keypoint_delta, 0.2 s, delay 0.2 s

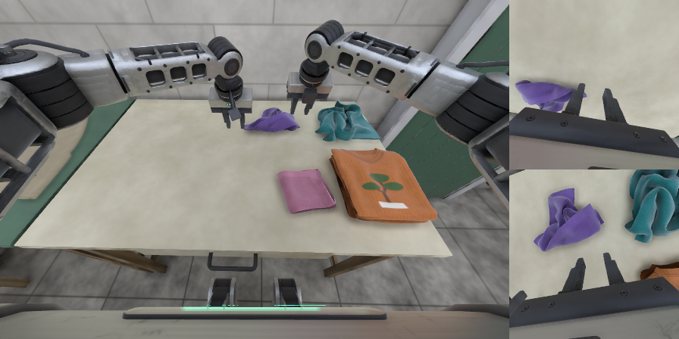R 147 316 494, 0 95 30, 100 1 -4, 34. L -61 340 452, 1 97 24, -100 0 3, 34. Base. Head 0 52. Camera 1238, 0 79 62, 100 0 0

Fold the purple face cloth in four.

R525496492501503493500505484 L497522550503493525503494522 B500500500
